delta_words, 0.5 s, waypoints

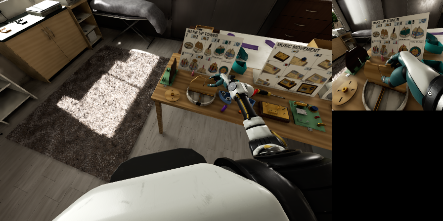R 288 580 569, -68 67 31, 29 -15 94, 27, tips 15 26 125, 21 68 125, 4 67 125, -13 67 122, -28 69 109. Base. Head -11 59. Camera 721, 0 86 52, 100 0 0

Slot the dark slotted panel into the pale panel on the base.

R up 35 tipaway 1 open 8t500495500i500504500m500506500r500506500l501506500 B500500500
